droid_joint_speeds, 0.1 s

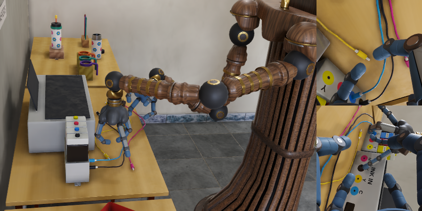R joints 22 2 -11 122 63 -79 -5, 660 -109 132, 57 78 -28, 68 -26 68, 93, tips 0 -56 178, 56 0 179, 0 56 179, -57 0 179. L joints 18 82 -92 66 82 -87 58, 821 76 64, -1 4 -100, -98 -18 0, 25, tips 0 23 163, 146 0 158, 0 -23 163, -146 0 158. Torso joints 341. Base. Camera 1213 1594 959, -33 -85 -41, -94 32 9

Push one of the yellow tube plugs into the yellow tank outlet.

[0.00, 0.00, 0.00, 0.00, 0.00, 0.00, 0.00, 0.52, 0.000, 0.000, 0.000, 0.000, 0.000, 0.000, 0.000, 0.000, 0.000, 0.000, 0.000, 0.000, 0.07, -0.02, 0.06, -0.07, 0.06, 0.01, -0.30, 0.87, 0.000, 0.000, 0.000, 0.000, 0.000, 0.000, 0.000, 0.000, 0.000, 0.000, 0.000, 0.000, 0.000, 0.000, 0.000, 0.00]
